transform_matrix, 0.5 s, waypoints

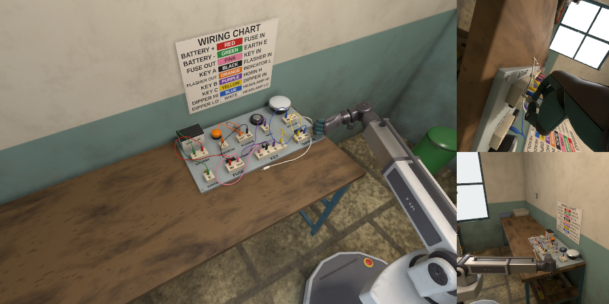R 757 -21 65, 78 51 -36, -56 83 -5, 0, tips 18 38 105, 19 56 103, 7 33 70, -8 29 64, -17 31 57. Base. Camera 158 648 841, 60 -23 -76, -39 -92 -3
matrix: -0.275 -0.561 0.781 0.757 -0.239 0.826 0.510 -0.021 -0.931 -0.047 -0.361 0.065; gripper: 0.000; thumb: 0.018 0.038 0.105; index: 0.019 0.056 0.103; middle: 0.007 0.033 0.070; ring: -0.008 0.029 0.064; little: -0.017 0.031 0.057
base: 0.000 0.000 0.000

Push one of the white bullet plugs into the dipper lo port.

matrix: -0.278 -0.561 0.780 0.758 -0.234 0.827 0.511 -0.021 -0.932 -0.040 -0.361 0.063; thumb: 0.020 0.051 0.096; index: 0.022 0.045 0.096; little: -0.016 0.031 0.057
base: 0.000 -0.001 0.000
